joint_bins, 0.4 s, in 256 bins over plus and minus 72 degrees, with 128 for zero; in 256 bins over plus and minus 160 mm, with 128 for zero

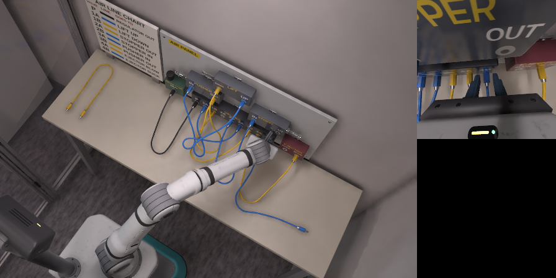R joints 27 27 79 23 46 -41, 702 -260 981, 57 3 -82, 3 -100 -1, 28. Torso joints 313. Base. Camera 12 -357 2536, 35 17 -92, 53 -85 4

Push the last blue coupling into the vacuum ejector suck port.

132 119 127 117 134 147 65 128 128 128 128
